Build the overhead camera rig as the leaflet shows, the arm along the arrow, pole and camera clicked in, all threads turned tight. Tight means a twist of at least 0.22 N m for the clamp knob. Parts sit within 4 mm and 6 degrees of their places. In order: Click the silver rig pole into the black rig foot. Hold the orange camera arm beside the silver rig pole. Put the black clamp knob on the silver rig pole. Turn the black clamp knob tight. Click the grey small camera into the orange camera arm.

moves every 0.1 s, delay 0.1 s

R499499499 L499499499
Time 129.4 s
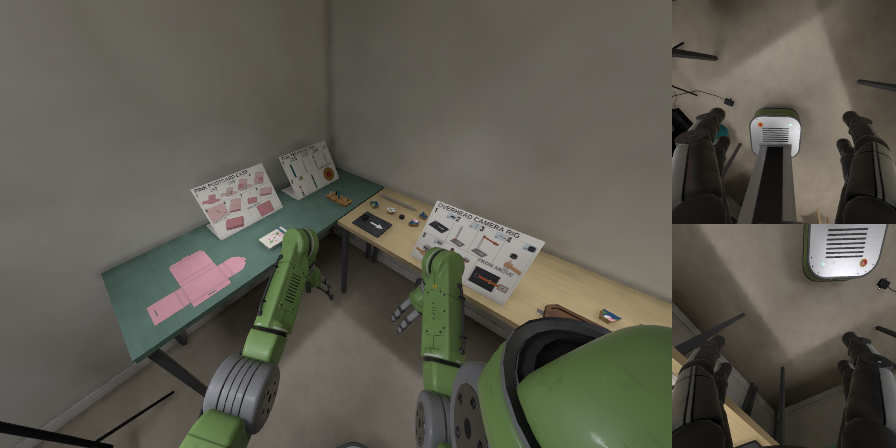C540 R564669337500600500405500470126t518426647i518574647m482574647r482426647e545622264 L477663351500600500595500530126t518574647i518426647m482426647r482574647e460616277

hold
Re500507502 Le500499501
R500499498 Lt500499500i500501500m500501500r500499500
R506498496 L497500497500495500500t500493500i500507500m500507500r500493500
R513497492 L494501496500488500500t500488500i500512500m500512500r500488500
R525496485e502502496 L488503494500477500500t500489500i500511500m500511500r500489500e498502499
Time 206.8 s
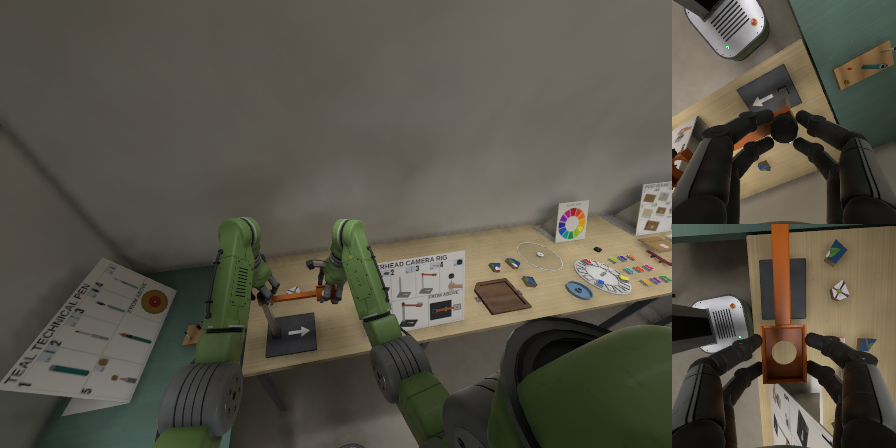C540 R492660355474597496486500599046t518469646i518531646m482531646r482469646e531626288 L442653347499600499401500513024t518520646i518481646m482481646r482520646e446612274

L500499499500440500500e499499502
L500499499501440500500e499500502
L500499499501440500500e499499501
L500499498500439500500e499500502
L500499498500440500500e499501502
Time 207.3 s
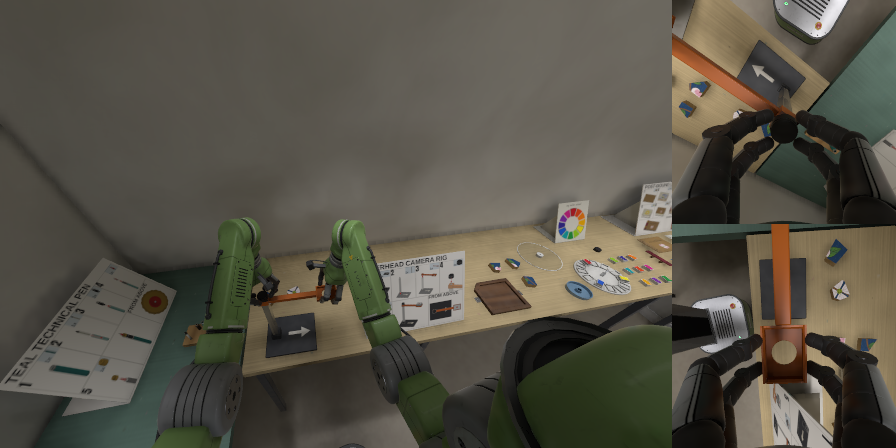C540 R492660355474597496486500599046t518469646i518531646m482531646r482469646e531626288 L442653347500600500436500423024t518520646i518481646m482481646r482520646e446612273

L500499499501440500500e499501501
L500499499501440500500e500500501
L500499498500440500500
L500500498500444500500
L500499499501464500500
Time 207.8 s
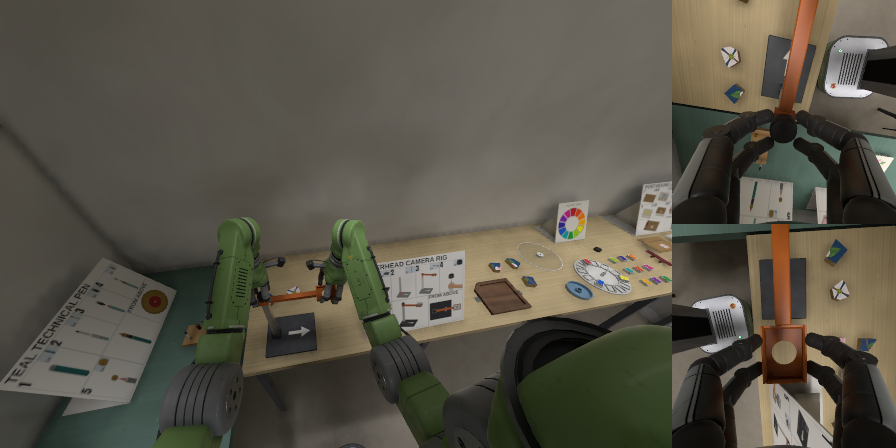C540 R492660355474597496486500599046t518469646i518531646m482531646r482469646e531626288 L442653347500600500549500413024t518520646i518481646m482481646r482520646e446614274

hold
L500499498500498500500
hold
Lt500499500i500501500m500502500r500498500
L500499499500502500500t500496500i500504500m500504500r500496500
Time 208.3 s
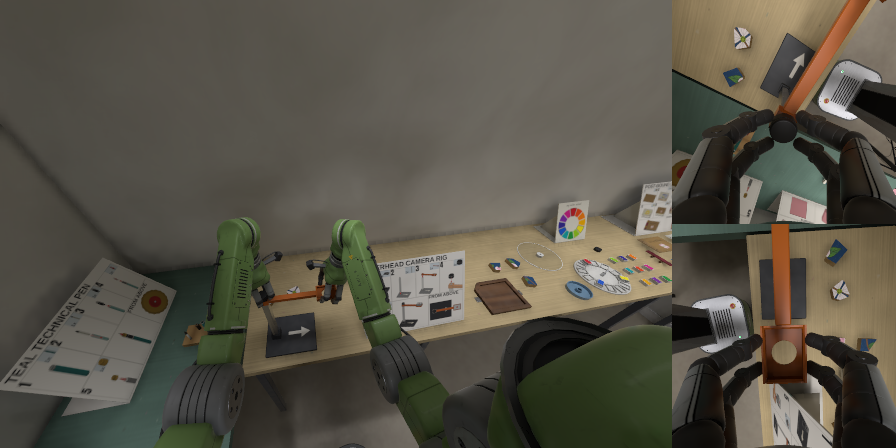C540 R492660355474597496486500599046t518469646i518531646m482531646r482469646e531626288 L442653347500600500560500420023t518520646i518481646m482481646r482519646e446615274

Lm500504500
L500499499500503500500t500496500i500504500m500504500r500496500
L500500499500504500500t500496500i500504500m500504500r500496500
L500500499500508500500m500504500r500496500
Re499501502 L500499498500516500500t500496500i500504500m500501500r500496500e500494499
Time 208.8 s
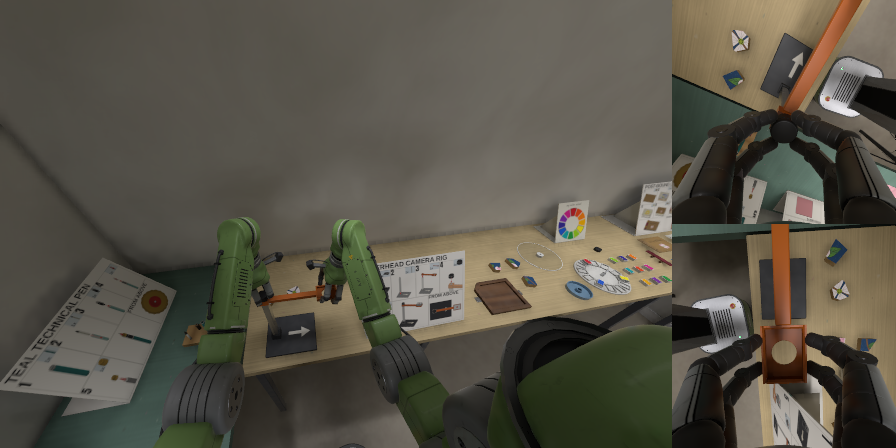C540 R492660355474597496486500599046t518469646i518531646m482531646r482469646e531626288 L442653348500600500553500415013t518514646i518486646m482486647r482514647e446615274

L500499498500534500500t500499500i500503499m500503499r500496499
L500500499500550500500t500495498i500510496m500509496r500490496
L500500499500559500500t500492496i500516493m500515493r500485493
L500499498500560500500t500491496i500516493m500515494r500484493
L500499498500560500500
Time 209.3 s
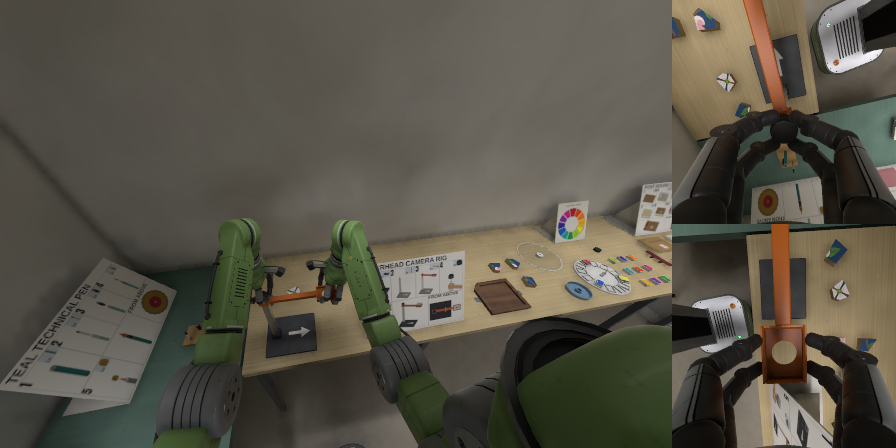C540 R492660355474597496486500599046t518469646i518531646m482531646r482469646e531627288 L442653347500600500467500405008t518512645i518488646m482489645r482512646e446611273

L500499498500560500500
L500498498500560500500m500513494
L500498498500560500500
L500499499499560500500
L500499498499561500500
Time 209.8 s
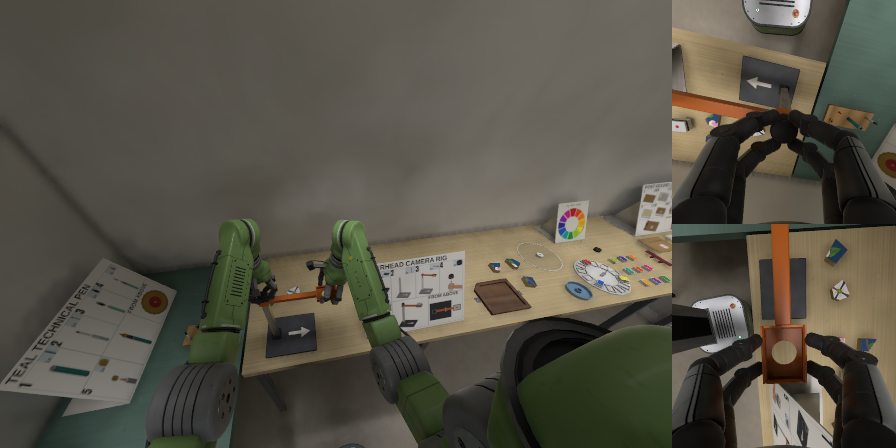C540 R492660355474597496486500599046t518469646i518531646m482531646r482469646e531627288 L442653347500600499401500488008t519511645i518488646m482489645r482512646e446605271

L500498498500561500500
L500499498500560500500
L500499498500560500500
L500499498500560500500e500498501
L500499498500560500500
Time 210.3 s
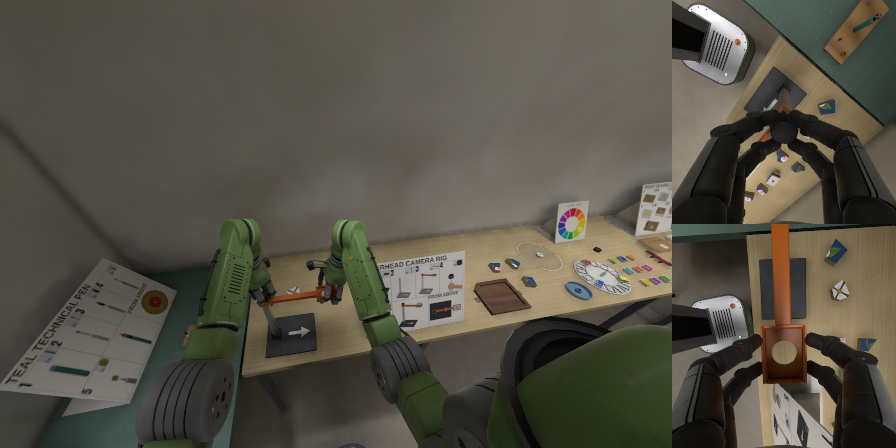C540 R492660355474597496486500599046t518469646i518531646m482531646r482469646e531627288 L442653347499600500446500584008t519512645i518488646m482490645r482512646e446601271

L500499499500560500500e500500502
L500498499500560500500e500501502
Rm500487498r500514497 L500498498500561500500e500500501
L500499498500561500500e500500501
L500499499500560500500e499501502
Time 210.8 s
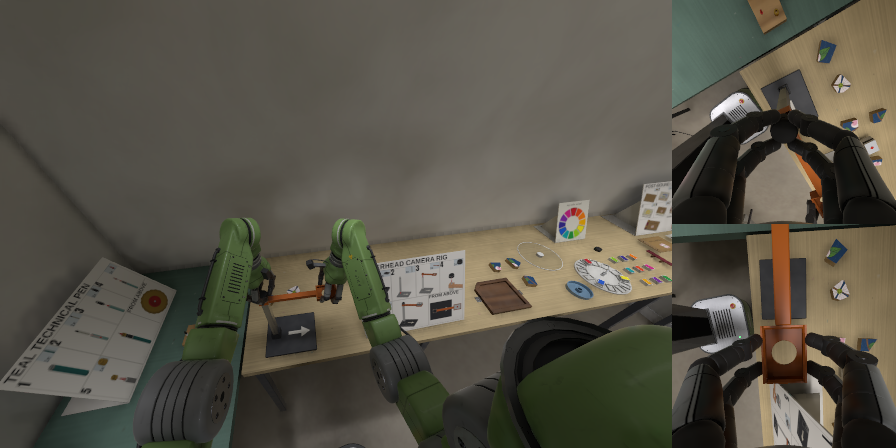C540 R492659355474597496486500599046t518469646i518531646m482532647r482469646e531626288 L442653347499600500553500585008t519512645i518488646m482490645r482512646e446600270

L500499499500560500500e499499502
L500498498500561500500e499500502
L500499498500560500500
Re499499502 L500499499500556500500e499500502
L500498499500536500500
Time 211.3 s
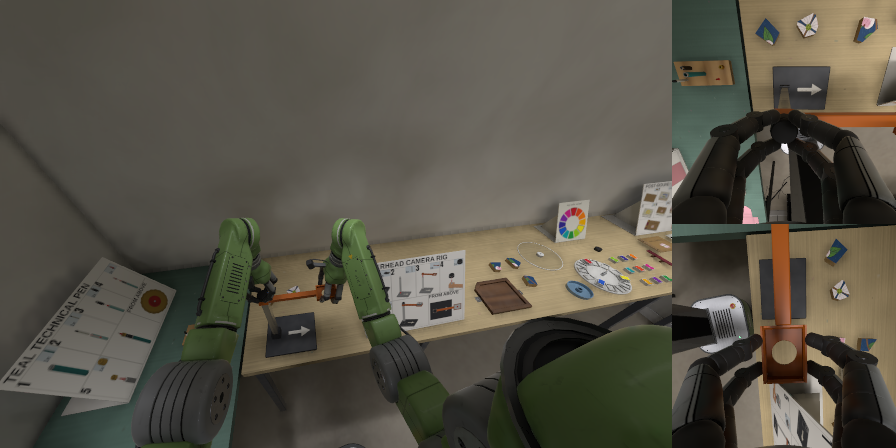C540 R492659355474597496486500599046t518469646i518531647m482532647r482469646e531626288 L442652347499600500600501492008t519511645i518488646m482490645r482512646e446600270

hold
L500499498500502500500
hold
Lt500494498i500511496m500510496r500489496
L501498499500499500500t500498499i500504499m500503499r500496499
L501498499500498500500t500501500i500499500m500499500r500501500
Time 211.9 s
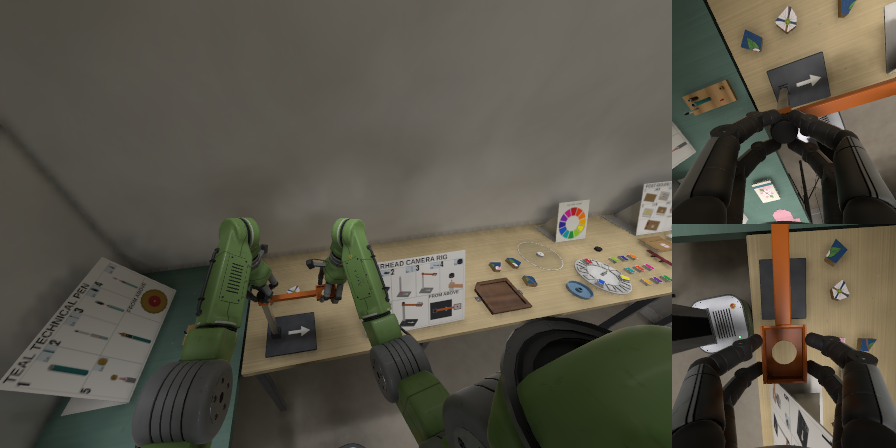C540 R492659355474597496486500599046t518469646i518531647m482532647r482469646e531626288 L442652347499600500598501481009t519512646i518487646m482489646r482512646e446600270

L500499498500497500500t500501500i500499500m500499500r500501500
L500499498500496500500t500502500i500498500m500499500r500502500
L500499499500492500500t500502500m500499500r500502500
L500499499500484500500t500504499i500497499m500497499r500504499
L500500498500466500500t500503500i500497499m500497499r500503500
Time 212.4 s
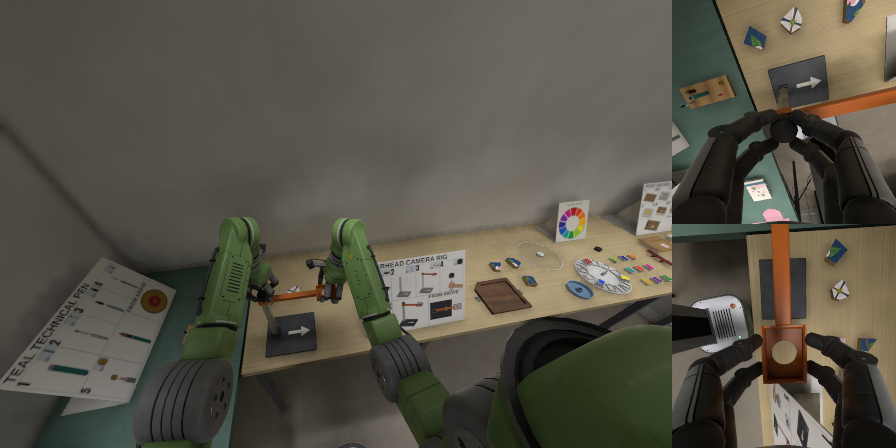C540 R492659355474597496486500599046t518469646i518531647m482532647r482469646e531626289 L442652347500600500600500491014t519515646i518485646m482486646r482515646e446600271

L500500498500450500500t500501500
L500500499500442500500i500499500r500501500
L500499499501440500500
L500499499501440500500t500501501i500499501m500498501r500501500
L500499498500440500500t500502501r500502501
